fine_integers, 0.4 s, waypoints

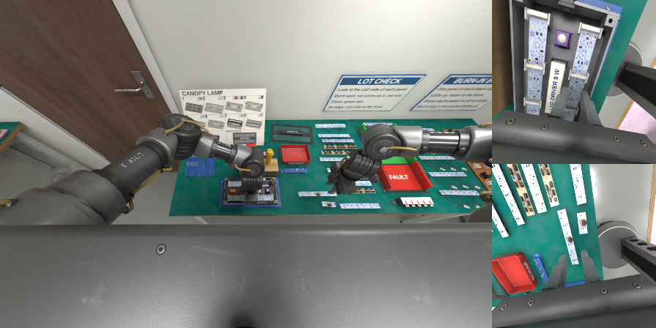R 354 -351 142, 0 0 -100, -100 -1 0, 27. L 348 -23 35, 0 0 -100, -100 0 0, 24. Base. Camera 114 0 782, 48 0 -88, 0 -100 0
35447,-35073,14214,-22300,22117,-91,2731,34808,-2286,3541,22228,-22170,-35,2412,0,0,0

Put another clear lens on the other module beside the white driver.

35519,-35090,14175,-22309,22122,-70,2731,34820,-2303,3228,22324,-22073,-38,3909,2,-1,-4
